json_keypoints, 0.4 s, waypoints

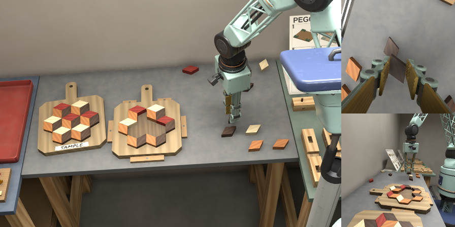R 554 355 886, 0 -2 -100, 96 27 -1, 33. Base. Camera -634 521 2285, 65 3 -76, -3 -100 -6
{"arm": {"points": [555.0, 357.6, 1006.5, 528.9, 348.0, 886.8, 580.1, 362.1, 886.2]}, "base": [0.0, 0.0, 0.000]}

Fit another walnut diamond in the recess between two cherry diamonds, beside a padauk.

{"arm": {"points": [581.3, 518.7, 1005.5, 560.5, 509.9, 885.6, 601.5, 526.8, 885.4]}, "base": [0.0, 0.2, 0.000]}
